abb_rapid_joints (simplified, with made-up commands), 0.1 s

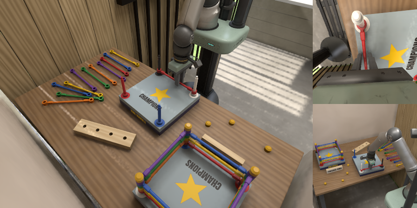R joints -30 36 -12 113 13 32 102, 484 160 75, 0 0 -100, 100 -6 0, 20. Torso joints 506. Base. Camera 1035 531 654, -49 -46 -74, -67 74 -2
MoveAbsJ [-29.6,35.8,-12.1,113.1,13.4,32.3,101.7], v10, fine, tool0;
g_MoveTo 19.6;
Set_torso [505.9];
Set_base [0.0,0.0,0.0];

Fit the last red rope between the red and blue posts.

MoveAbsJ [-29.9,34.8,-12.4,113.1,13.1,33.3,101.9], v40, fine, tool0;
Set_base [0.0,0.2,0.0];
